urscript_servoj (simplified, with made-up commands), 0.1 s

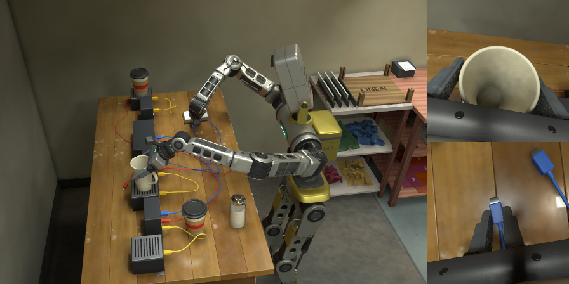R joints 123 29 -124 93 -81 97 137, 477 -248 1115, 4 -50 -86, -100 -10 1, 15. L joints 113 25 -102 49 -88 52 18, 734 213 1272, 78 -12 -61, -15 -99 0, 91. Torso joints 473. Base. Camera 649 1542 2411, -12 -78 -61, -99 15 0
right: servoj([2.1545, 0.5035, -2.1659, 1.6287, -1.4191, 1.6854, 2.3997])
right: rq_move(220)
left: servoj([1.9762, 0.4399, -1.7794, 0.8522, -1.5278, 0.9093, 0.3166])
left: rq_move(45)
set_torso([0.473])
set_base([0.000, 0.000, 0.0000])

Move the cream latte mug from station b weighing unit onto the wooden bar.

right: rq_move(255)
left: servoj([1.9764, 0.4402, -1.7794, 0.8532, -1.5279, 0.9095, 0.3170])
left: rq_move(52)
